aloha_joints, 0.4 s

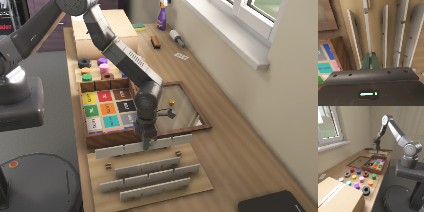R joints 32 58 71 0 51 -31, 526 -370 91, 1 0 -100, -2 -100 0, 5. Torso joints 481. Base. Camera 290 -1059 853, 29 73 -62, 95 -31 8
[0.561, 1.015, 1.235, -0.001, 0.882, -0.538, 0.05, 0.481, 0.000, 0.000, 0.000]

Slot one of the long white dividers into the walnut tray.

[0.447, 0.862, 1.429, 0.006, 0.845, -0.030, 0.00, 0.481, 0.000, 0.000, 0.000]
